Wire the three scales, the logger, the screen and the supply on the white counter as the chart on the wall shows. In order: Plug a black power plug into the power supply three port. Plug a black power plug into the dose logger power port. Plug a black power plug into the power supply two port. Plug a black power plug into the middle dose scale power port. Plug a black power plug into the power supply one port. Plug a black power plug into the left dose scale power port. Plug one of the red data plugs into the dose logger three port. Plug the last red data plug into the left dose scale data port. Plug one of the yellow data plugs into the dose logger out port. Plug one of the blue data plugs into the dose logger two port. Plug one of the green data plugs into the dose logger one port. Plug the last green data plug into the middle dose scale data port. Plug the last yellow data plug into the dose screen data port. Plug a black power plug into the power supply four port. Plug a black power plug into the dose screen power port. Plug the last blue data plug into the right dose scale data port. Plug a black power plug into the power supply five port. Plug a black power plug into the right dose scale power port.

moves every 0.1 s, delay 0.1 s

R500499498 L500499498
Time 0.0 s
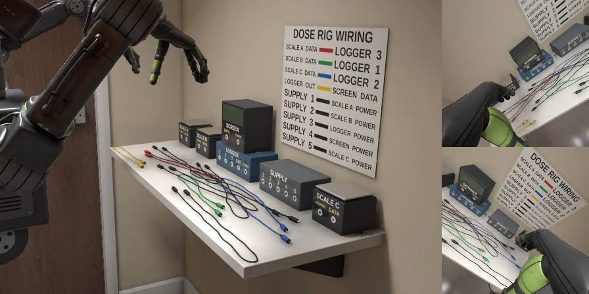C514 R473535543500600501587500549096t515488623i521606624m504606625r487607622l472604602e464498454 L420540628500600499412499452096t515512623i521394624m504394625r487393622l472396602e330524610

R500497498 L500496498
R500490498e500491501 L500490499e500492500
R499482499e500482501 L499482499e499484501
R499476499e499477501 L500475498e500478500
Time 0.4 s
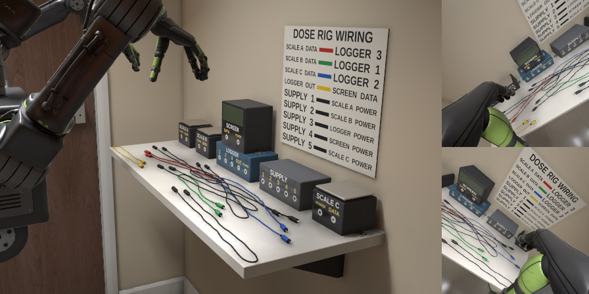C514 R473532543500600500587500549096t515488623i521606624m504606625r487607622l472604602e464497454 L420537628500600499412499452096t515512623i521394624m504394625r487393622l472396602e331522610

R500474499e499478501 L500473498e501477499
R500475498e499479501 L500475499e500478499
R499478498e500479501 L499478499e500479500
R499479498e500479501 L499478498e499480500
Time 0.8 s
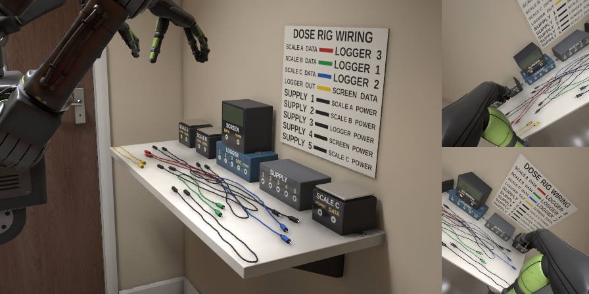C514 R474522543500600500587500549096t515488623i521606624m504606625r487607622l472604602e464487455 L420526628500600499412499452096t515512623i521394624m504394625r487393622l472396602e331512610

R499479499e500479501 L499478498e500480500
R500481498e500480500 L500481498e499482501
R500487498e501482500 L500487498e499486502
hold
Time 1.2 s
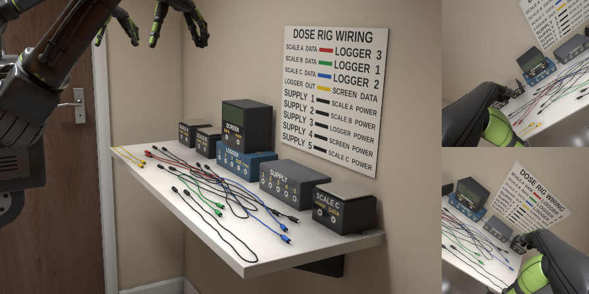C514 R474513543500600500587500549096t515488623i521606624m504606625r487607622l472604602e464478455 L420518628500600499412499452096t515512623i521394624m504394625r487393622l472396602e331503610

hold
R499499498
hold
L499497498
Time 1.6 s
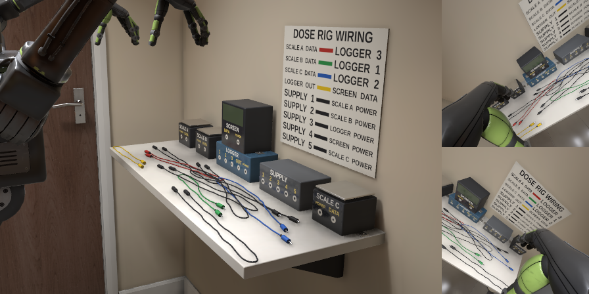C514 R473513543500600500587500549096t515488623i521606624m504606625r487607622l472604602e464476454 L420518628500600499412499452096t515512623i521394624m504394625r487393622l472396602e330502610

hold
Li499500500m500510500r500504501
Li497500500m500534493r500524499l501512505
Li495500500m501555471r501558481l505543504
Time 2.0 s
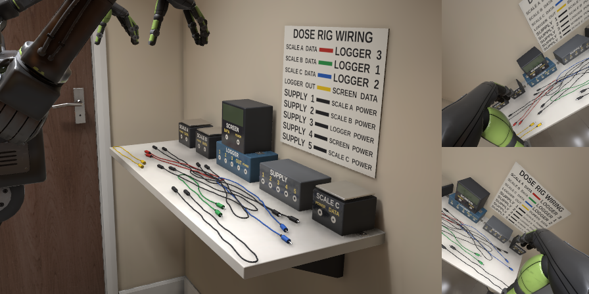C514 R473513543500600500587500549096t515488623i521606624m504606625r487607622l472604602e464476454 L420518628500600499412499452096t515512623i521394624m504399625r487395622l472396602e330502610

Li495500500m502550457r502560455l507563481
Lm502529461r502540450l506551455
Lm501509478r502513466l502523457
Lr501502488l500503475
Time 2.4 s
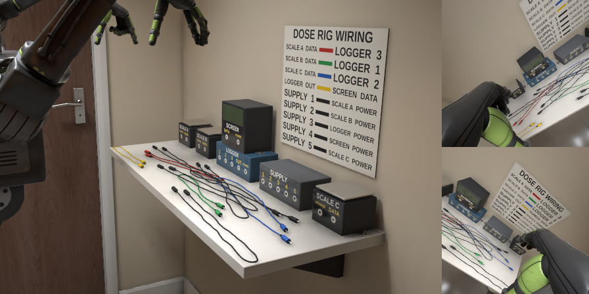C514 R473513543500600500587500549096t515488623i521606624m504606625r487607622l472604602e464476454 L420518628500600499412499452072t515512623i515395624m506456582r489460576l479462576e330502610

Lm500500494l500500494
Lr500499495l501500496
Ri499500500m500496500
Ri497500500m500476497r500484501l500495502 Lr500500498
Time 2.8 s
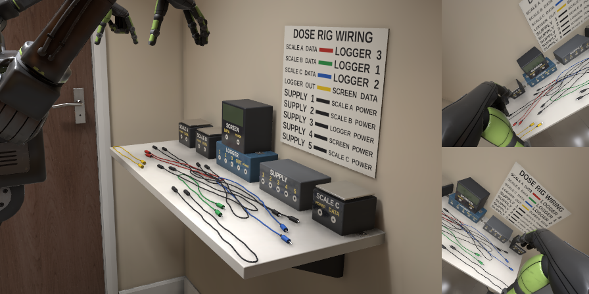C514 R473513543500600500587500549096t515488623i521606624m504606625r487607622l472604602e464476454 L420518628500600499412499452072t515512623i515395624m506456575r490460568l479462561e330502610

Ri496500500m501449480r500456492l502471507 Lr500500499
Ri495500500m502444456r502437465l506442492
Rm502464456r503451448l507441464
Rm501486472r503477456l505465455
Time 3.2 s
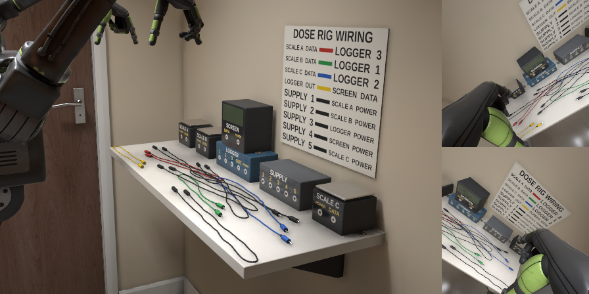C514 R473513543500600500587500549074t515488623i516605624m505549595r488551603l475560605e464476454 L420518628500600499412499452072t515512623i515395624m506456574r490460567l479461560e330502610

Rl501491468
Rm500499495r500500495l500501486
Rr500500496l501500494
hold
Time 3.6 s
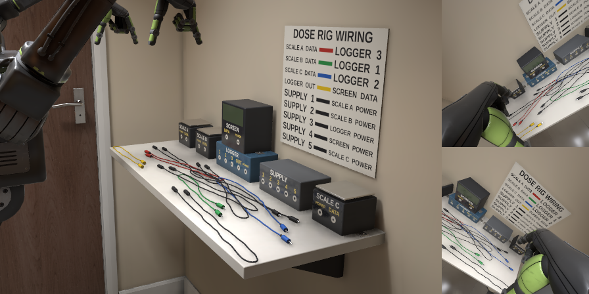C514 R473513543500600500587500549072t515488623i515605624m506543577r490540569l478539563e464476454 L420518628500600499412499452072t515512623i515395624m506456574r490460566l479461560e330502610

Rr500500498l500500498
Rr500500499
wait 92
L507506485500502498500t500494502i500512502
L515514470499505496500t500488501i500517498
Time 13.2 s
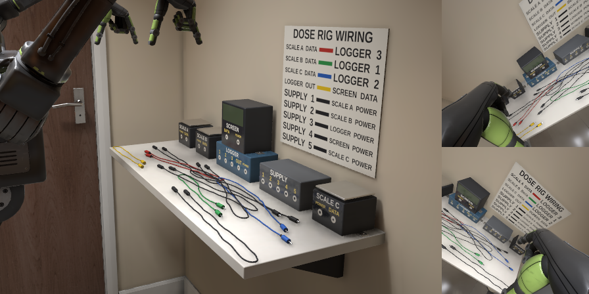C514 R473513543500600500587500549072t515488623i515605624m506544575r490540566l479539560e464476454 L420518628500600499412499452072t515512623i515395624m506456574r490460566l479461560e330502610

L521520458498509494500i500516497
L525524450498513492500t500489499i500513487
L526526447497515491500t500491495i501512485
L527527446496517489500t500489489i501511487
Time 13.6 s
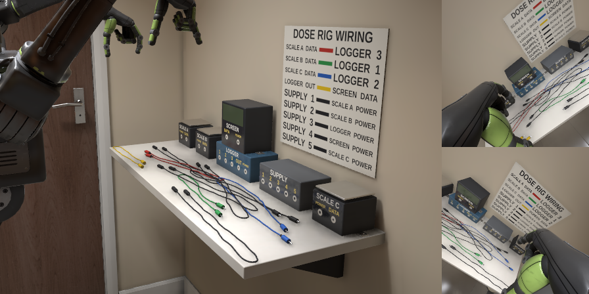C514 R473513543500600500587500549072t515488623i515605624m506544575r490540566l479539560e464476454 L429526612508600497407506463049t515500624i515415620m506456574r490460566l479461560e331504612

L527527447496518488500t500488484i501510494
L527526447496519487500t501489486i501509498
L527526447496519487500t501489492i501508500
L527527447496519488500t501490497
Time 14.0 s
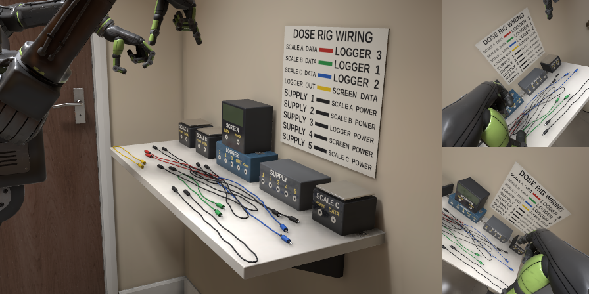C514 R473513543500600500587500549072t515488623i515605624m506544575r490540566l479539560e464476455 L442538589522597488403520487027t516485609i517429608m506456574r490460566l479461560e335505614

L526526448496517488500t501490499e533490504
L525524451496516489500t500495498i501506497m500500499r500500499l500500499e540494505
L523523453497515491500t500498500i500502500m500500501l500499500e546507510
L522523456497512492500m500500501l500499500e549521513
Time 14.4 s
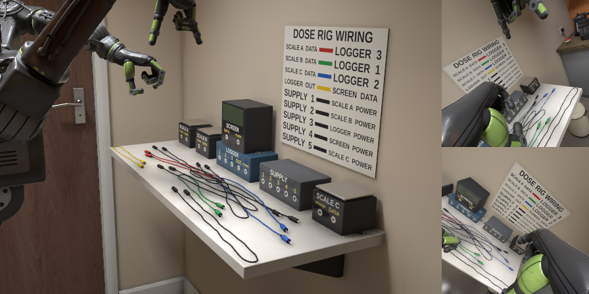C514 R474513543500600500587500549072t515488623i515605624m506544575r490540566l479539560e464476455 L454550567533591476407536511013t517473606i517434607m506456574r490460566l479461559e349501616

L521520460497510492500t501498501m500500501l500500501e547527512
L518516466497507494500t501497499i501504499m500500499l500501500e542525507
L514511474498504496500t501487495i502513494m500500497r500499498l500500498e532519504
L507505486t500498499i500502499m500500499r500499500l501500500
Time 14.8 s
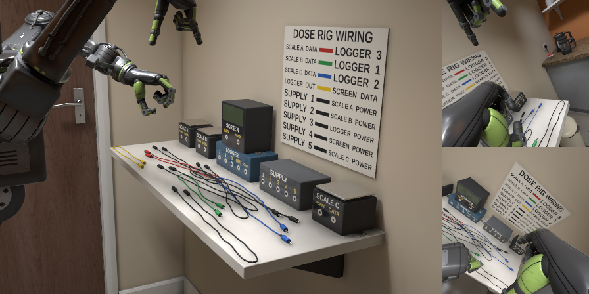C514 R474513543500600500587500549072t515488623i515605624m506544575r490540566l479539560e464476455 L464559550537587467414545523011t517472606i518435608m506457574r490460566l479461560e369510620

Lt500501501i499496501m500500501r500500501
L499499499500501499500l500500501
Li499496502
hold
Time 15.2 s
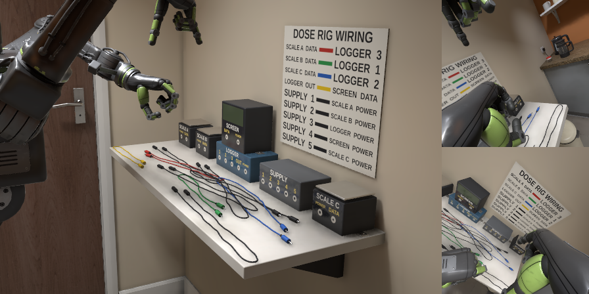C514 R473513543500600500587500549072t515488623i515605624m506544575r490540566l479539560e464475455 L465560547538586465415547524008t518469606i518437607m506457574r490460566l479461560e373512621

hold
Le501505501
Le500513504
L500499499e500516505
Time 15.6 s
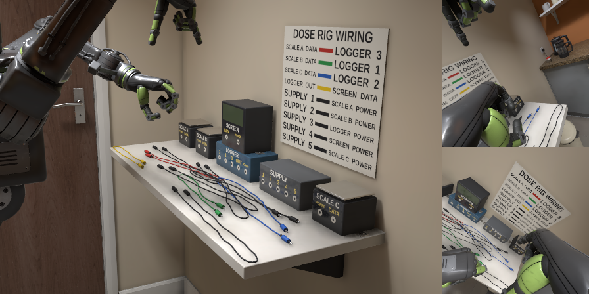C514 R474513543500600500587500549072t515488623i515605624m506544575r490540566l479539560e464475455 L466560547538586465415547525009t518470606i517435608m506457574r490460566l478461560e373513621

Le500513504
hold
hold
hold
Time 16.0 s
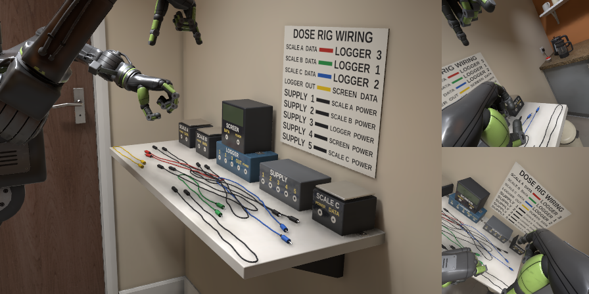C514 R473513543500600500587500549072t515488623i515605624m506544575r490540566l479539560e464476455 L466560547538586465415547525009t518470606i517435608m506457574r490460566l478461560e373518623

hold
hold
L499499499
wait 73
L499499499501499500500
L499499501
L500499504501499499500
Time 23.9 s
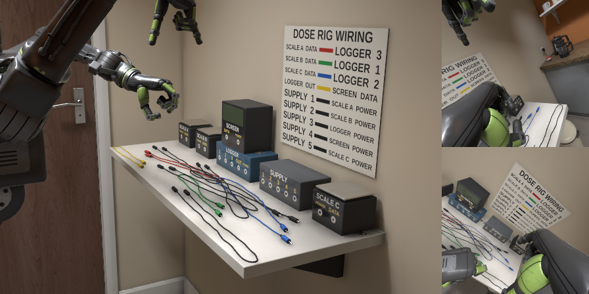C514 R473513543500600500587500549072t515488623i515605624m506544575r490540566l479539560e464476455 L466560547538586466415547524009t518470606i517435608m506457574r490460566l478461560e373518623

L500499509502498498500
L499499515503497498500e489497501
L498499520503496498500e485493500
L498498524503495497500e482494500
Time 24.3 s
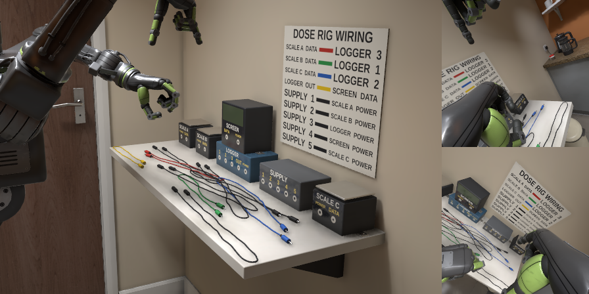C514 R474513543500600500587500549072t515488623i515605624m506544575r490540566l479539560e464475455 L466561552540586469415548523009t518470606i517435608m506457574r490460566l478461560e370518623

L496498527504495497500e479496500
L495497531504494496500e475497500
L493497534504493495500e471499500
L491497536504493495500e469501499
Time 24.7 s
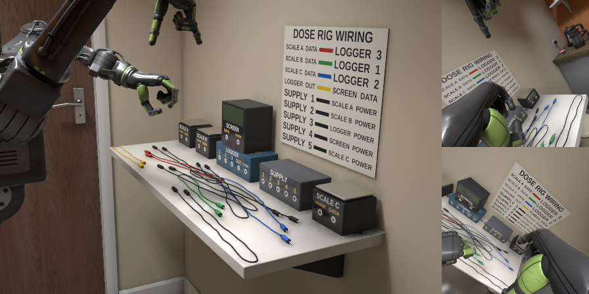C514 R473513543500600500587500549072t515488623i515605624m506544575r490540566l479539560e464476455 L465560564547585477416551519009t518470606i517435608m506457574r490460566l478461560e360516623

L489497536504493495500e468504498
L487497534503493495500e469508497
L485498532502493495500e467512497
L484500529501494494500e468516496
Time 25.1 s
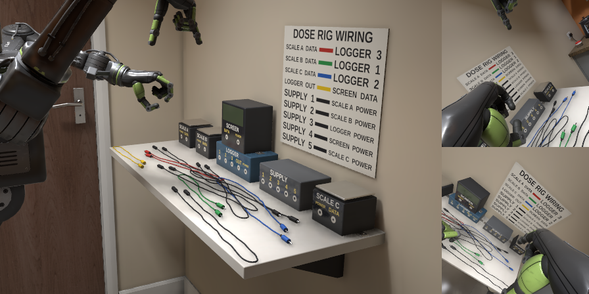C514 R473513543500600500587500549072t515488623i515605624m506544575r490540566l479539560e464476455 L460559581555582487419557513009t518470606i517435608m506457574r490460566l478461560e346518622

L485503524500496494500e470521496
L486504518499497494500e472526496
L487506512498498493500e476530495
L489508506497499493500e481535495
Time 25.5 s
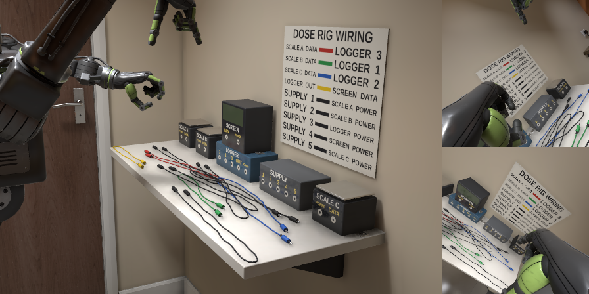C514 R473513543500600500587500549072t515488623i515605624m506544575r490540566l479539560e464476455 L454560593564577491424564507009t518470606i517435608m506457574r490460566l478461560e333528620

L493511501496500493500e486537494
L498516499495499494500e492542494
L503520497493498496500e500544495
L509524493493497497500e507547495
